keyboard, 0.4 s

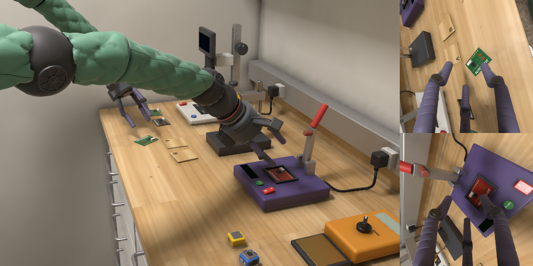R 166 443 889, 63 73 27, -6 39 -92, 58. L -169 476 1172, 52 74 -42, -83 33 -45, 58. Camera 539, 0 41 91, 100 0 0

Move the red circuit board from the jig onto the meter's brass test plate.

R> d27 f26 w9 e1 x29 L> d24 f21 s16 e2 x30
